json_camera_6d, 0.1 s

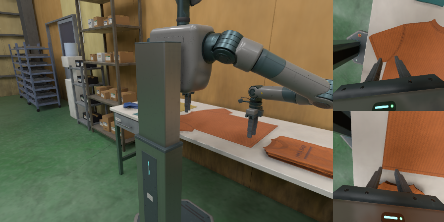R 506 139 1168, 1 96 29, 71 -21 67, 46. L 154 -10 1438, 1 96 30, 37 -28 89, 46. Base. Camera 1356, -1 -96 -30
{"right": {"position": [0.506, 0.139, 1.168], "rotation": [-0.705, -0.202, 0.679, 0.709, -0.209, 0.674], "gripper": 0.046}, "left": {"position": [0.154, -0.010, 1.438], "rotation": [-0.930, -0.102, 0.352, 0.367, -0.278, 0.888], "gripper": 0.046}, "base": [0.000, 0.000, 0.000]}

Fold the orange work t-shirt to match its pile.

{"right": {"position": [0.506, 0.148, 1.171], "rotation": [-0.705, -0.202, 0.680, 0.709, -0.209, 0.673], "gripper": 0.042}, "left": {"position": [0.115, 0.020, 1.438], "rotation": [-0.845, -0.152, 0.512, 0.534, -0.253, 0.807], "gripper": 0.042}, "base": [0.000, 0.000, 0.000]}
